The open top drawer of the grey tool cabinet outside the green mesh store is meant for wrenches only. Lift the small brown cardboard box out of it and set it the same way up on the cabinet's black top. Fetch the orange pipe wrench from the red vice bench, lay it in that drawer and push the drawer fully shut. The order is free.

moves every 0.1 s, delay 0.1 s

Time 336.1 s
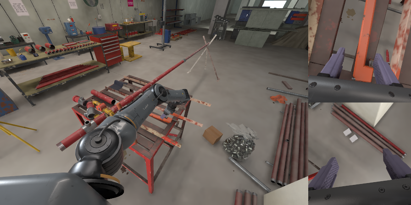C540 R570630186543590510522500402094e529536114 L519683425462591520547500588061e501585364 E586540

L500500500
L500501500
L498508503
L495515506
L493518507
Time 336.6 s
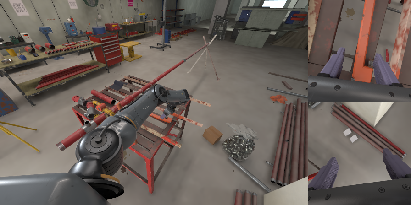C540 R570630186543590510522500402094e529536113 L519684425463591520547500588061e501586363 E586540

L494518507500501500500
L494518506
L494517504e504521492
L494515503
L494513503
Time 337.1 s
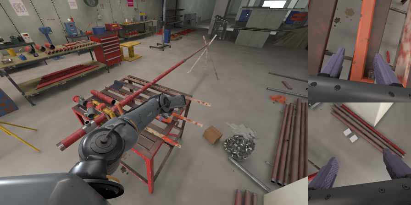C540 R570630186543590510522500402094e529536113 L515695429462590520548500588061e505599358 E586540

L497507503
L499502501
hold
L501500500500500500460
L500500500500500500460
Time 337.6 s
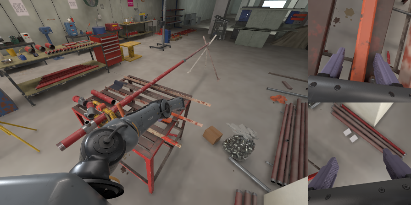C540 R570630186543590510522500402094e529536113 L513697430463590520548500588061e505601357 E586540

L500500500500500500460
L500500501500500500460
L500500500500500500460
L500500499500500500472
hold
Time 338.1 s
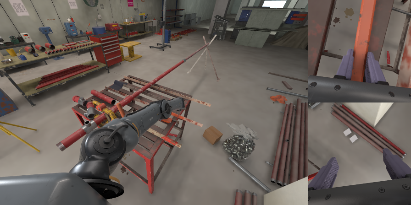C540 R570630186543590510522500402094e529536113 L513697430463591520548500588028e506601357 E586540

L500500500
hold
hold
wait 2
L500489500
L500478500
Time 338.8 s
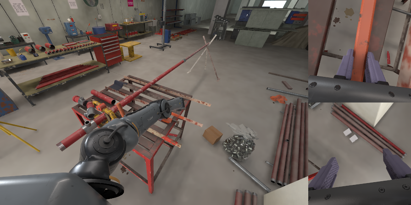C540 R570630186543590510522500402094e529536113 L513697430463591520548500588028e506601357 E586540

L500466504
L502458503
L507460497500500499500
L513468491500502499500
L524480481501505499500
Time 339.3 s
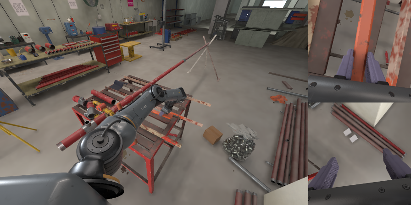C540 R570630186543590510522500402094e529536113 L514681429463591521548500587028e497585365 E586540

L534489472501507499500
L539493467501507499500
L540493467502507499500
L539493467502508499500e512493495
L538494466501509498500e513492495
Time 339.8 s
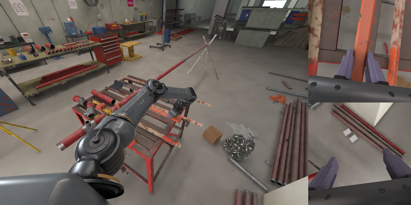C540 R570630186542590510522500402094e529536114 L534675412467590528560497580028e499579365 E586540

L537493465501509498500e514493494
L536493464501508498500
L535493462501508499500
L533493461502508499500
L532493460502508498500
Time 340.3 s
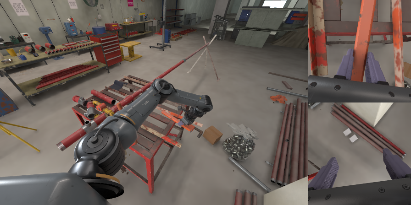C540 R570631186543590510522500402094e529536114 L551674393474590534571494570028e506577362 E586540

Re500501500 L529493459501509498500e519492488
Re500501501 L527492457501509498500e520488486
L525492456501509498500e519491486
L523493454501509498500e519489484
L520493454501509498500e522488481
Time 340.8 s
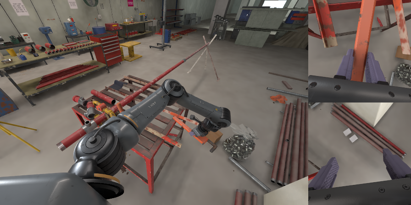C540 R570631186542590510522500402094e529537114 L567671369483590540581490557028e517574354 E586540

L518492453501509498500e520491481
L517492452501509498500e520491480
L514492451501509498500e520489478
L511492450501509498500e519488477
L507493451501510498500e518487475
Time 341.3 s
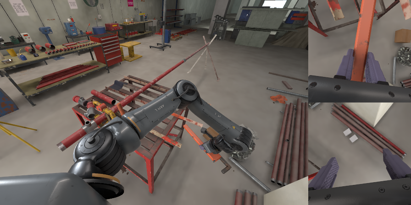C540 R570631186543590510522500402094e529537114 L576669342493590544590486542028e529568343 E586540

L505492450501510497500e517486474
L504492449500510497500e516484472
L502492450500510498500e516484469
L500492450500509498500e515489469
L498492450501509497500e514488466
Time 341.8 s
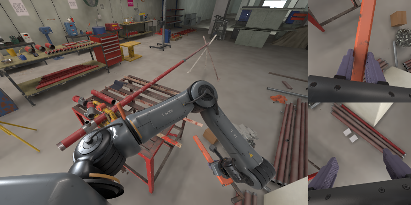C540 R570630186542590510522500402094e529536114 L578666314505589545595482525028e538561328 E586540

L497492451501510497500e512485464
L497493455500509498500e510490466
L498494465500507498500e507496475
L499495477500505499500e504498485
L499496489e502500492
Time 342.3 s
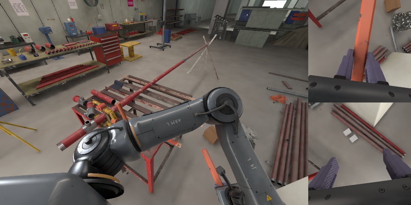C540 R570630186542590510522500402094e529536114 L576663288517588544597478508028e545556309 E586540

Le500499498
hold
L501497501500500499500
L501497500
E498501
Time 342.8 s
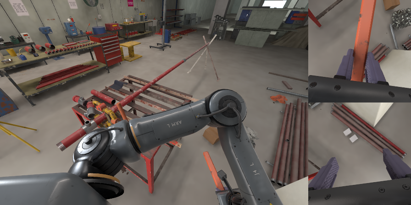C540 R570630186542590510522500402094e529536113 L576663286517589543597478507028e545556309 E586540

E485504
E459511
E427520
E396529
E372536
